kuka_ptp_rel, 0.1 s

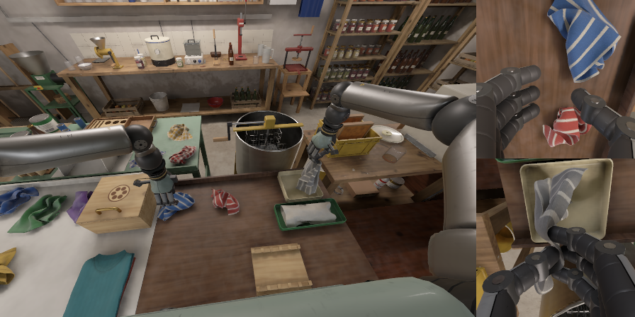R joints 104 46 -120 70 -75 15 22, 609 -428 241, 0 -2 -100, -2 100 -2, 0, tips 0 -5 143, 23 2 145, 0 12 148, -23 0 144. L joints 96 42 -111 104 -72 0 -30, 507 232 186, -1 0 -100, 100 -1 -1, 32, tips 0 26 145, 23 -24 147, 0 -24 146, -23 -24 147. Torso joints 853. Base. Camera 136 -9 780, 68 -7 -73, -11 -99 0

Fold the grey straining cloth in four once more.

R: PTP_REL {A1 1.19, A2 -0.61, A3 -0.19, A4 -0.11, A5 -1.38, A6 0.80, A7 -0.73}
L: PTP_REL {A1 -0.01, A2 -0.01, A3 -0.01, A4 -0.05, A5 0.01, A6 0.02, A7 -0.03}
L: GRIP(32.2)
